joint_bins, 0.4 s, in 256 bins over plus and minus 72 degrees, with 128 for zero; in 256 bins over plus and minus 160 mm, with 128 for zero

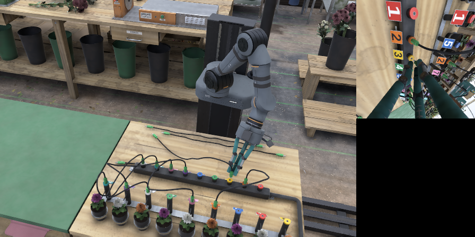R joints -13 -41 26 133 -88 39 154, 535 204 902, 54 -17 -82, 56 80 21, 15. Torso joints 730. Base. Camera 1415 286 1861, -73 -27 -63, -36 93 2

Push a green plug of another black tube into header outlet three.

131 124 132 128 123 128 136 0 128 128 128 128
